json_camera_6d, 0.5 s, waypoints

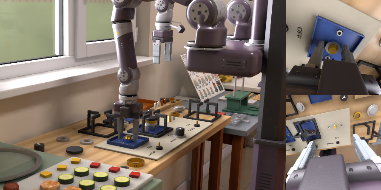R 81 -150 1899, -3 98 20, 47 -17 87, 94. L -53 148 1630, -2 98 20, -96 -8 28, 46. Base. Camera 514, 3 -98 -21
{"right": {"position": [0.081, -0.150, 1.899], "rotation": [-0.882, -0.122, 0.454, 0.470, -0.167, 0.867], "gripper": 0.094}, "left": {"position": [-0.053, 0.148, 1.630], "rotation": [-0.292, 0.181, -0.939, -0.956, -0.078, 0.282], "gripper": 0.046}, "base": [0.000, 0.000, 0.000]}

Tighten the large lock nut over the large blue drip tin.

{"right": {"position": [0.081, -0.150, 1.899], "rotation": [-0.882, -0.123, 0.454, 0.470, -0.168, 0.867], "gripper": 0.094}, "left": {"position": [-0.053, 0.152, 1.631], "rotation": [-0.286, 0.184, -0.940, -0.958, -0.081, 0.275], "gripper": 0.046}, "base": [0.000, 0.000, 0.000]}
